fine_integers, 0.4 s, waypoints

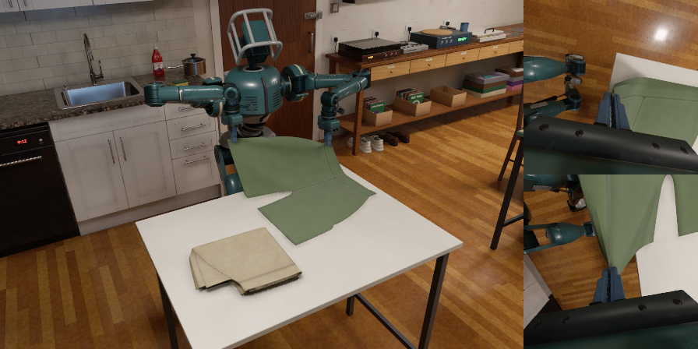R 283 -222 1009, -1 0 -100, 100 1 -1, 2. L 359 210 925, 1 1 -100, 100 0 1, 4. Base. Camera 1829 -826 1722, -80 38 -47, 44 90 -3
28262,-22245,100947,-22049,-22322,161,247,35894,20972,92546,22177,22209,195,437,0,0,0

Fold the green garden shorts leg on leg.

30337,-22148,102282,-22009,-22283,56,0,36226,21038,92760,22193,22218,197,0,-3,16,0
